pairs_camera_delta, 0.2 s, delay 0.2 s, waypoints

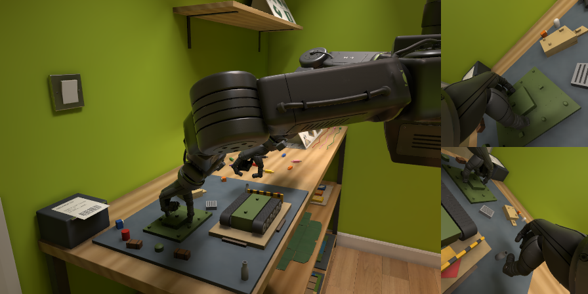R 81 93 942, -7 96 29, -98 -12 18, 16, tips 14 19 90, 14 60 91, 5 36 62, -8 34 56, -18 33 50. L -108 176 792, 2 96 26, 88 11 -46, 37, tips 13 -5 105, 13 -73 105, 5 -36 62, -8 -34 55, -18 -33 50. Base. Camera 411, -2 -96 -27

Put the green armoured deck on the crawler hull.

R: position x=+0 y=-1 z=+0 rotation rx=+0.0 ry=+0.6 rz=-0.1 grip=-4 thumb thumb_x=+0 thumb_y=+2 thumb_z=+0 index index_x=+1 index_y=-4 index_z=-1 middle middle_x=+0 middle_y=+0 middle_z=+0 ring ring_x=+0 ring_y=+0 ring_z=-1 little little_x=+0 little_y=+0 little_z=+0 | L: position x=+0 y=+0 z=+0 rotation rx=+0.1 ry=+0.9 rz=+0.1 grip=-8 thumb thumb_x=+0 thumb_y=-4 thumb_z=+0 index index_x=+0 index_y=+7 index_z=+0 middle middle_x=+0 middle_y=+0 middle_z=+0 ring ring_x=+0 ring_y=+0 ring_z=+0 little little_x=+1 little_y=+0 little_z=+0 | base forward=+1 left=+0 turn_left=+0.0
